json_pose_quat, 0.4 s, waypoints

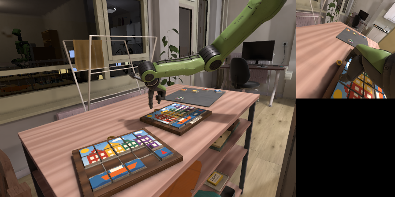R 369 -544 65, 1 -18 -98, -92 -40 6, 34, tips 15 13 124, 15 80 125, 6 44 74, -10 40 66. Base. Camera 784 147 335, -46 -84 -29, -87 49 -5
{"arm": {"position": [0.369, -0.544, 0.065], "rotation": [0.073, 0.834, -0.544, 0.054], "gripper": 0.034, "thumb": [0.015, 0.013, 0.124], "index": [0.015, 0.080, 0.125], "middle": [0.006, 0.044, 0.074], "ring": [-0.010, 0.040, 0.066]}, "base": [0.000, 0.000, 0.000]}

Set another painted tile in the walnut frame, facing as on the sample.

{"arm": {"position": [0.368, -0.544, 0.066], "gripper": 0.035, "index": [0.015, 0.081, 0.125]}, "base": [0.000, 0.000, -0.257]}
